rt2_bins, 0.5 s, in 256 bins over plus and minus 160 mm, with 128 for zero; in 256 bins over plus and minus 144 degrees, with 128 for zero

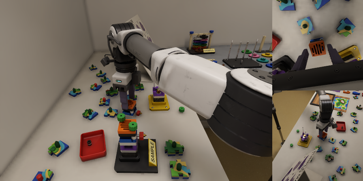R 748 -262 60, 1 -1 -100, -41 -91 0, 54. Base. Camera 740 219 386, -4 -86 -51, -100 8 -5

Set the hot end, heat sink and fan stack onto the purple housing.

0 128 128 97 128 128 128 129 128 128 128
